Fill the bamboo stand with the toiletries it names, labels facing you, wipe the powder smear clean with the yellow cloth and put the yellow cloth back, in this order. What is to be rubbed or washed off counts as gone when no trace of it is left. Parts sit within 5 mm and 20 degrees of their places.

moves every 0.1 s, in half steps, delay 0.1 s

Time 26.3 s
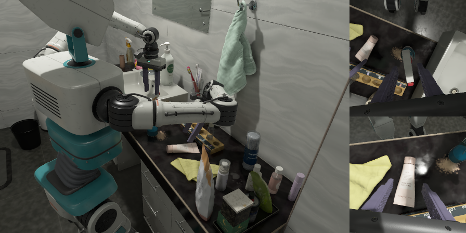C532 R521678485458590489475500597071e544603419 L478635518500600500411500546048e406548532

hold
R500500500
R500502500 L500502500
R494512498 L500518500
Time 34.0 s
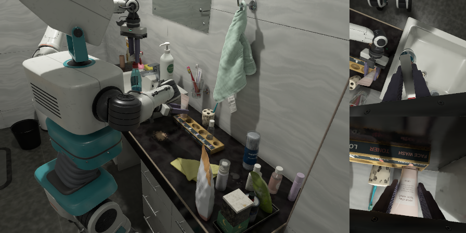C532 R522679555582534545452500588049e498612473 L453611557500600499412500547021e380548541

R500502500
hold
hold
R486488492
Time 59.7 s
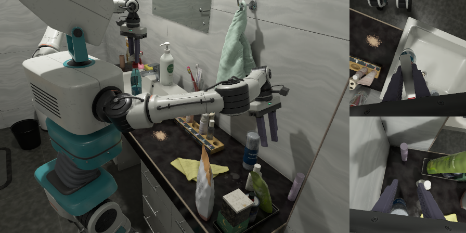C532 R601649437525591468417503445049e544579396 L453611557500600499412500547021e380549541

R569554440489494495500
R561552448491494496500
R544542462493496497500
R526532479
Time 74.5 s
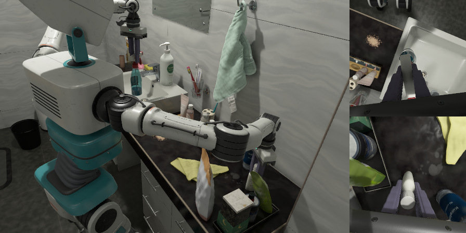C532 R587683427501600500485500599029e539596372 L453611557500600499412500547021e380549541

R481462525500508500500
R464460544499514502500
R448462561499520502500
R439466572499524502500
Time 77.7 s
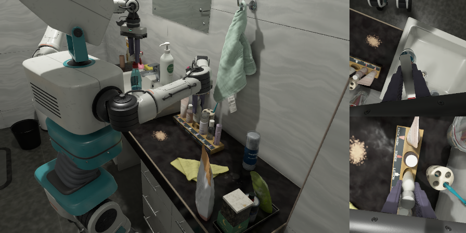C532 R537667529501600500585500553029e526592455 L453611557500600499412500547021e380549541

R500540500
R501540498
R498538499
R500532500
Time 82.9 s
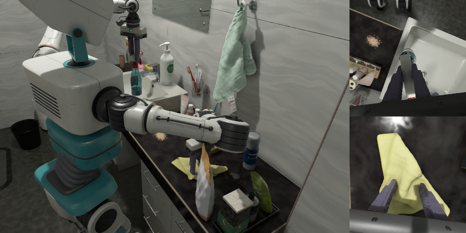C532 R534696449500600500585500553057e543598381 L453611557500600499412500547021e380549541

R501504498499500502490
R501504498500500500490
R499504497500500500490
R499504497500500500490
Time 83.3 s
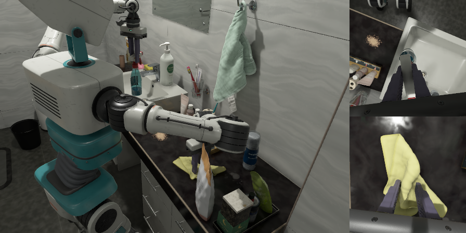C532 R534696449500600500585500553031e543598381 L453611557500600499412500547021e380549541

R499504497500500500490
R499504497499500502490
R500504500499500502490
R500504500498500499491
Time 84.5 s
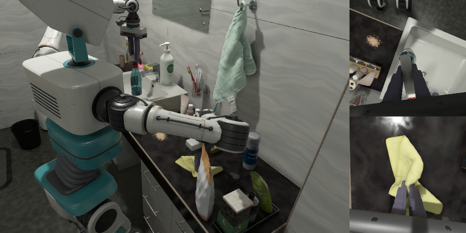C532 R534695449500600499585500553007e543598381 L453611557500600499412500547021e380549541

R496428505e497476488 Le500494496
R485434515e501480503
R470450529e508484523
R451468549e515484556
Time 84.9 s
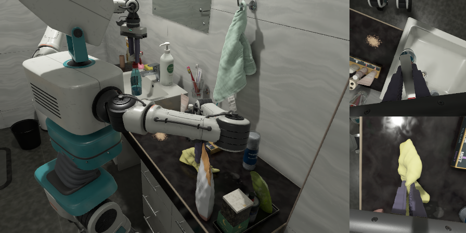C532 R532680452500600500585500553007e543593381 L453611557500600499412500547021e380548540

R433482565e519484584
R426492573e515488602
R423500574e509492608
R421504575e500496608
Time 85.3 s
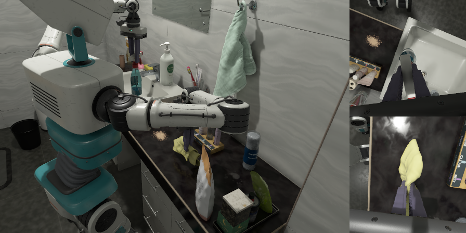C532 R519676464500600499585500553007e545590396 L453611557500600499412500547021e380547540

R420504577e490500611
R422502578502500501500e482502610
R422502576e475502606
R426504573e466504601
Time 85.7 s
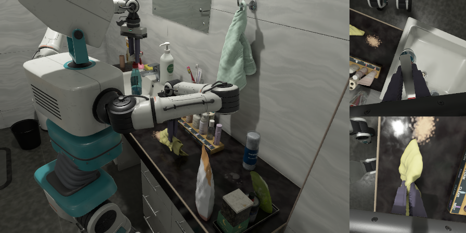C532 R500677482500600499585500553007e542590428 L453611557500600499412500547021e380548540

R429506570
R436504564
R442506556
R449518550
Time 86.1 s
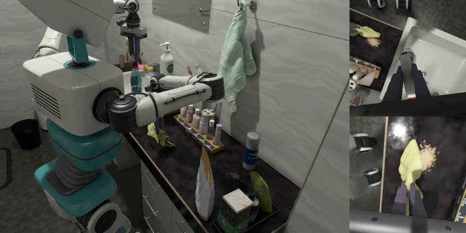C532 R486678496500600499585500553007e535591442 L453611557500600499412500547021e380549540

R456530547
R467544538
R478556527
R489562521
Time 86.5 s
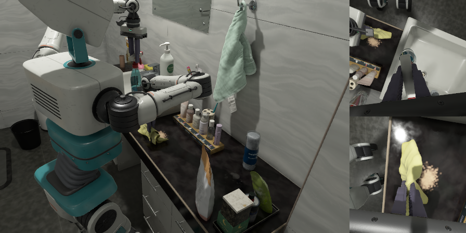C532 R476684505500600499585501553007e526596454 L453611557500600499412500547021e380549540

R499560517
R520540524
R546518530
R570512540
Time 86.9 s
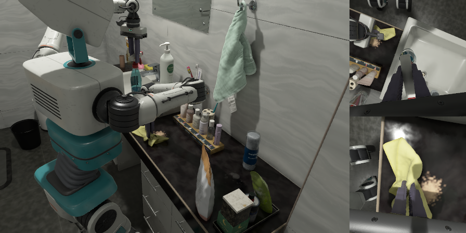C532 R477695511500600499585501553007e523603457 L453611557500600499412500547021e380548540

R585510547
R583510544
R571512532
R553512503
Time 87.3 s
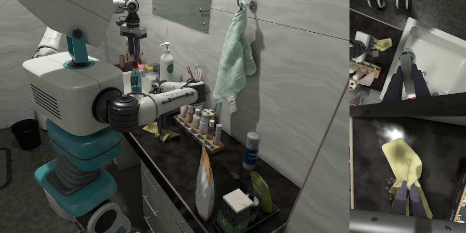C532 R493695521499600499585501553007e523605457 L453611557500600499412500547021e380549540

R532510475
R497512460
R460512455e508492491
R432510450
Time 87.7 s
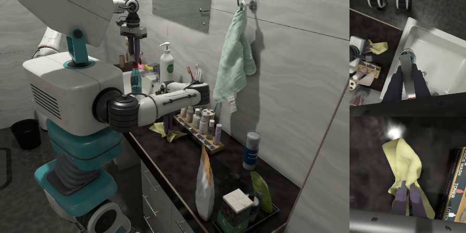C532 R496695517500600500585500553007e527603453 L453611557500600499412500547021e380548540

R421510445
R430506449
R446500458
R470478468
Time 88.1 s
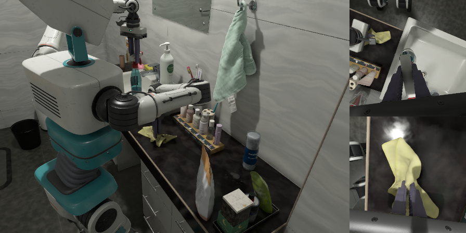C532 R483695508500600500585499553007e527602453 L453611557500600499412500547021e380548540

R494454474
R513438475
R526436470
R543446455
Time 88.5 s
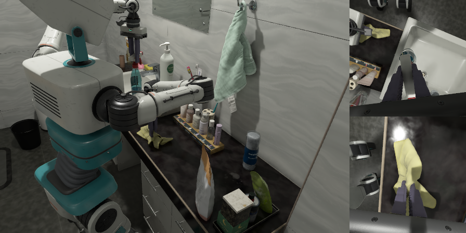C532 R481685501500600500585500553007e532595447 L453611557500600499412500547021e380548540

R559462438
R569478429e544476410
R575488425
R578494424
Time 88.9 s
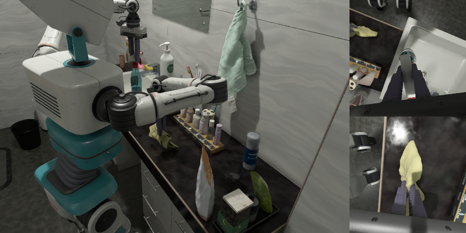C532 R495678487500600500585500553007e541590428 L453611557500600499412500547021e380548540

R578498422
R578498422
R578496424
R575496425e498498397
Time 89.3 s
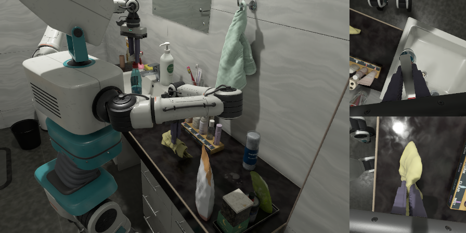C532 R512677471500600500585500553007e546591403 L453611557500600499412500547021e380548540

R572498428e491498403
R567504433
R563512438
R551524450
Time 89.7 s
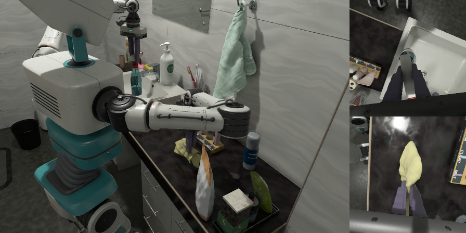C532 R528677455499600500585500553007e543592382 L453611557500600499412500547021e380548540

R537538464
R522554479
R510562491
R502556496
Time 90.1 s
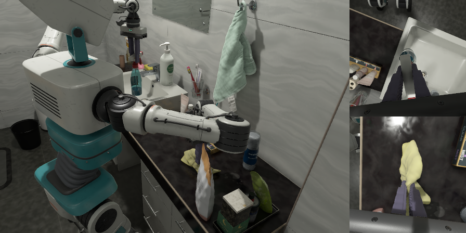C532 R535685449500600500585500553007e542595378 L453611557500600499412500547021e380548540

R500542500
R500522500
hold
hold
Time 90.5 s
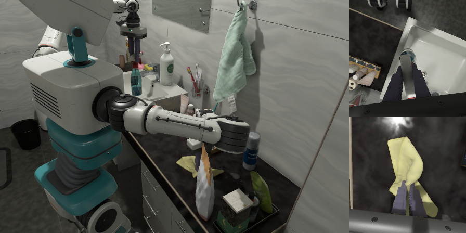C532 R535694448500600500585500553007e542597380 L453611557500600499412500547021e380548540

hold
L508500486
L520500469
L533500447
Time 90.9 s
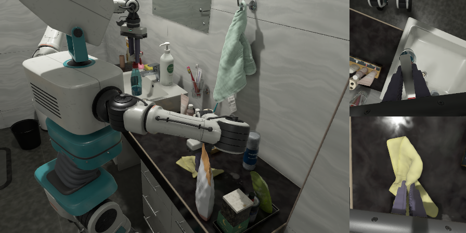C532 R535694448500600500585500553007e542597380 L453611556500600499412500547021e380548540

L543500429
L550504417e543480475
L554510414
L551524415
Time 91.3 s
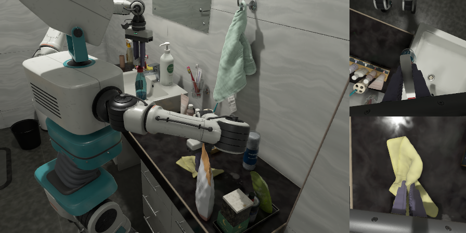C532 R535694448500600500585500553007e542597380 L464612539499600499412500547021e391544535

L548540423
L540558437e546504485
L531570448
L523574460
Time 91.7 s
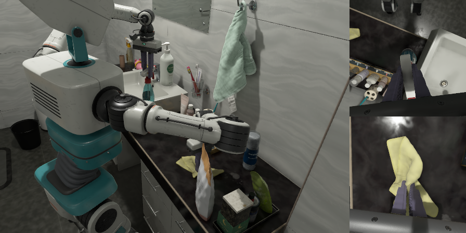C532 R535694448500600500585500553007e542597380 L473621525499600499412500547021e399544532

L519576471
L511576483
L503574493e522520505
L501562498
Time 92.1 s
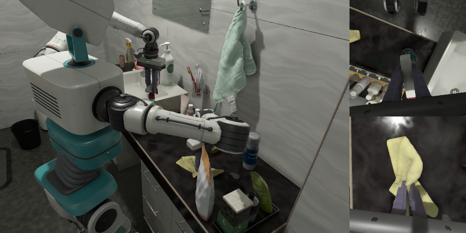C532 R535694448500600500585500553007e542597380 L478640518500600499412500547021e408550533

L500548500
L500534500
R500502500500500500540 L500524500500500500527
R500500500500500500540 L500512500
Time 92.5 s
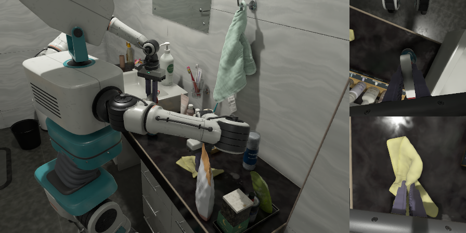C532 R535694448500600500585500553007e542597380 L478650518500600499412500547021e410553534

R500500500500500500540
R500500500500500500539
hold
hold
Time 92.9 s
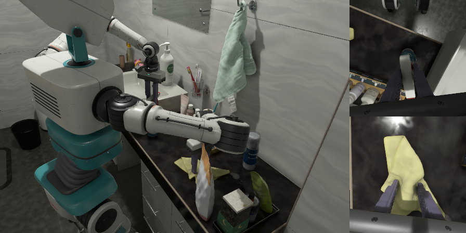C532 R535694448500600500585500553047e542597380 L478651518500600499412500547038e410554534

hold
hold
hold
hold
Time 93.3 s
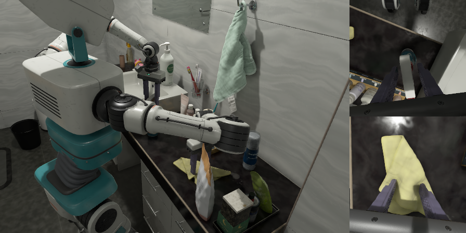C532 R535694448500600500585500553057e542597380 L477651518500600499412500547048e410554534

hold
hold
hold
hold
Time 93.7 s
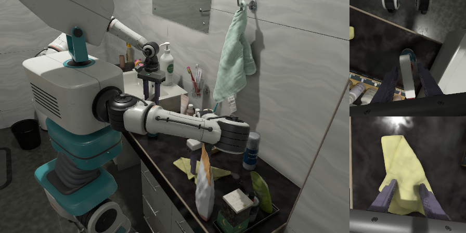C532 R535694448500600500585500553057e542597380 L477651518500600499412500547048e410554534

hold
hold
hold
hold
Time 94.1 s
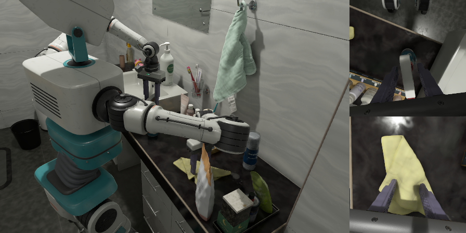C532 R535694448500600500585500553057e542597380 L477651518500600499412500547048e410554534

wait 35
R499482502 L500484500
R499462502 L500464500
R500442500 L500444500
R498426499e493478482 L500430500e482472486
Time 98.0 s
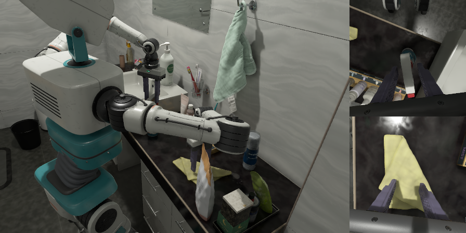C532 R535687448500600500585500553057e542595378 L478643518500600499412500547048e408551534

R493416495e491476479 L494422498
R488416493 L488420493
R479422487 L479424487
R474428485 L474434485
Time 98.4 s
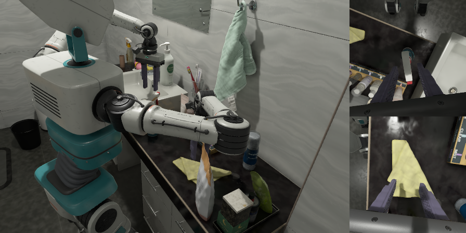C532 R532668447500600500585500553057e540591372 L475626517500600499412500547048e402544531

R478444486 L476450485
R484462491 L482466490
R493482495 L492484494
R498494499
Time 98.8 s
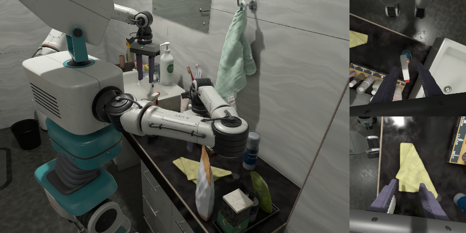C532 R529659444500600500585500553057e539591370 L471618514500600499412500547048e398541530

hold
L502500501
hold
L500500500
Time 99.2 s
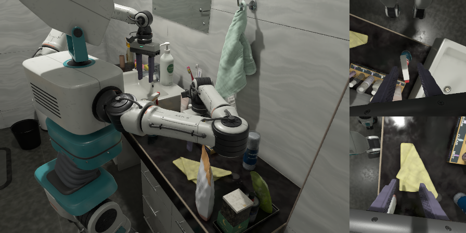C532 R529659445500600500585500553057e539590370 L471618514500600499412500547048e398541530

hold
hold
hold
hold
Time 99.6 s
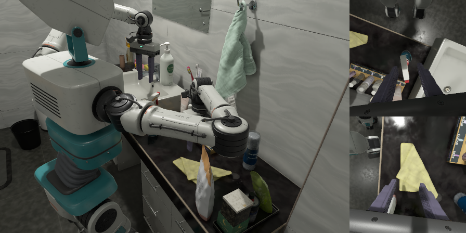C532 R529659445500600500585500553057e539590370 L471618514500600499412500547048e398541530

hold
hold
hold
hold
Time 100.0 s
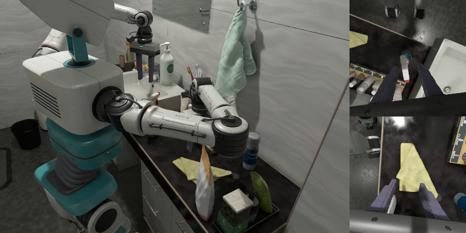C532 R529659445500600500585500553057e539590370 L471618514500600499412500547048e398541530

done
